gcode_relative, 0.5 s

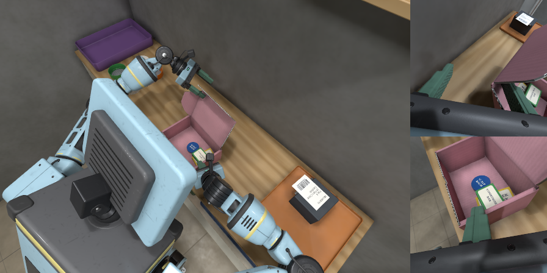R 448 -51 96, 42 65 -63, 84 -54 1, 0. L 710 104 202, 20 -82 -54, -97 -24 1, 82. Base. Camera 172 -279 890, 42 31 -85, 58 -82 -1

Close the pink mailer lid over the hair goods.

T1 G91 G1 X4.3 Y5.4 Z20.3 A-8.3 B4.1 C2.6 S40.0
T2 G91 G1 X-9.5 Y1.7 Z4.7 A0.0 B0.0 C0.0 S82.3
